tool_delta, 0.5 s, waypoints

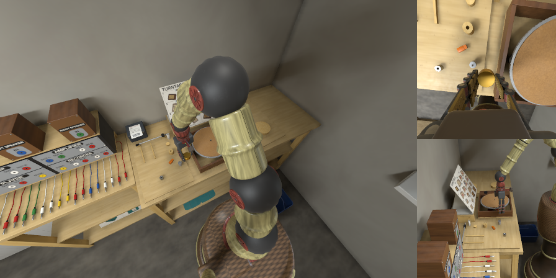R -126 776 457, -1 100 -1, 81 1 58, 42. Base. Camera 900, 0 80 59, 100 0 0

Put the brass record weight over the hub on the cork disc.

R513641460499500500492 B500500500
